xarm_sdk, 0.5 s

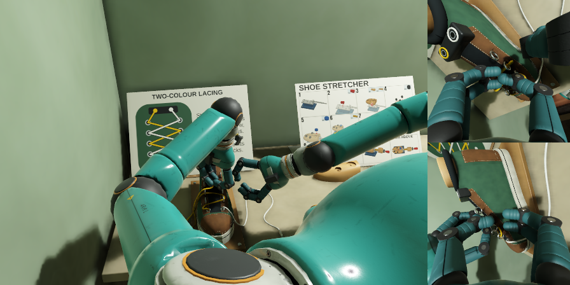R 542 -101 104, 68 55 -49, -40 -29 -87, 13, tips 0 -16 130, 12 14 131, -12 14 131. L 565 -40 114, 31 2 -95, -91 -29 -30, 0, tips 0 7 129, 12 -5 131, -12 -1 131. Base. Camera -125 320 613, 79 -42 -44, -49 -87 -5
right.set_servo_cartesian([541.5, -100.9, 103.7, -119.5, 1.3, -51.9])
right.set_gripper_position(86)
right.move_thumb(0.0, -15.7, 129.8)
right.move_index(11.5, 13.8, 130.5)
right.move_middle(-11.5, 14.4, 130.8)
left.set_servo_cartesian([565.4, -39.8, 114.4, -162.4, -4.2, -73.4])
left.set_gripper_position(0)
left.move_thumb(0.0, 7.0, 129.5)
left.move_index(11.5, -4.6, 130.8)
left.move_middle(-11.5, -1.2, 130.6)
base.move(0.0, 0.0, 0.0)

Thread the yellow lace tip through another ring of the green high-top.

right.set_servo_cartesian([564.0, -89.6, 110.2, -119.5, 1.3, -51.4])
right.move_index(11.5, 13.0, 130.8)
right.move_middle(-11.5, 14.4, 131.1)
left.set_servo_cartesian([562.9, -44.8, 114.6, -162.4, -4.3, -73.4])
left.move_thumb(0.0, 5.0, 128.5)
left.move_index(11.5, -2.3, 129.5)
left.move_middle(-11.5, 1.1, 129.4)
base.move(0.1, -0.1, 0.0)
